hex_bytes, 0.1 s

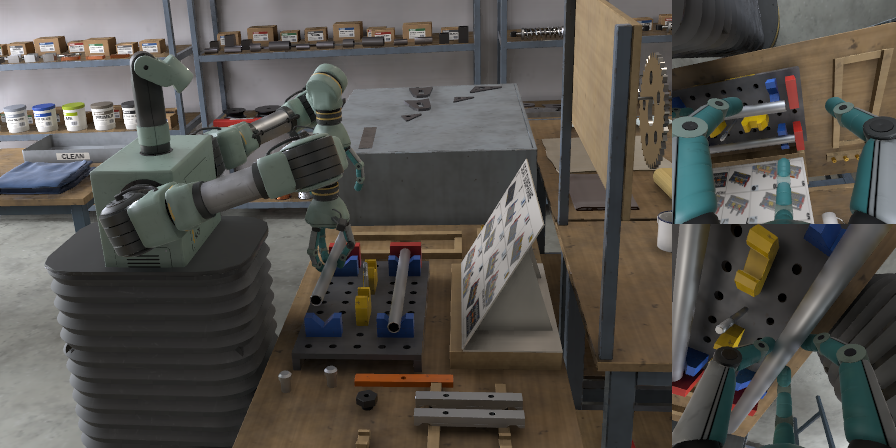R -60 721 1678, 0 100 0, -99 0 16, 36, tips 0 -20 149, 25 15 147, -25 15 147. L -46 606 1869, 0 100 0, -21 0 98, 103, tips 0 60 147, 52 -30 146, -51 -30 147. Base. Camera 867, -2 35 94, 100 7 0

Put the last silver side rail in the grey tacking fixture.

7F87FD82F800800800DA28008008008328AD8307D98AC8247FF7F980080080080045C800800800800800800800800800800800800
